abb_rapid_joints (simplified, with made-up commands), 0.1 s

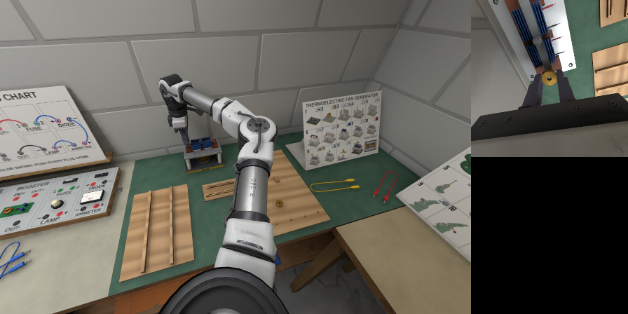R joints 24 99 -89 68 -82 95 -48, 859 107 139, -1 -1 -100, -100 -4 1, 25. Torso joints 659. Base. Camera 251 -12 589, 72 -11 -69, -15 -99 0
MoveAbsJ [24.5,98.8,-88.7,68.0,-82.3,94.9,-48.3], v10, fine, tool0;
g_MoveTo 25.1;
Set_torso [659.2];
Set_base [0.0,0.0,0.0];

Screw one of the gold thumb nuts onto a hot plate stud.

MoveAbsJ [24.7,99.3,-89.6,68.2,-81.2,94.2,-20.9], v40, fine, tool0;
g_MoveTo 21.1;
